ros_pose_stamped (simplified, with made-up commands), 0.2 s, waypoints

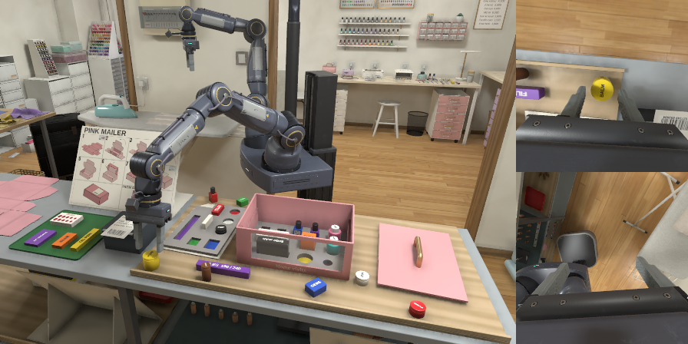R 345 -343 433, 0 0 -100, 0 -100 0, 110. L 578 545 79, 9 17 -98, 86 -50 -1, 52. Base. Camera 520 1418 655, -25 -88 -40, -96 27 0
right_pose: {position: {x: 0.3448, y: -0.3429, z: 0.4333}, orientation: {x: -1.000, y: 0.001, z: 0.001, w: 0.001}}
right_gripper: {position: 0.1100}
left_pose: {position: {x: 0.5777, y: 0.5454, z: 0.0785}, orientation: {x: -0.863, y: -0.495, z: -0.081, w: 0.051}}
left_gripper: {position: 0.0524}
base: {forward: 0.0000, left: 0.0000, turn_left: 0.000}

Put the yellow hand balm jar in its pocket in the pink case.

right_pose: {position: {x: 0.3451, y: -0.3426, z: 0.4333}, orientation: {x: -1.000, y: 0.001, z: 0.000, w: 0.001}}
left_pose: {position: {x: 0.5778, y: 0.5453, z: 0.0760}, orientation: {x: -0.863, y: -0.495, z: -0.082, w: 0.050}}
base: {forward: 0.0001, left: 0.0000, turn_left: 0.000}
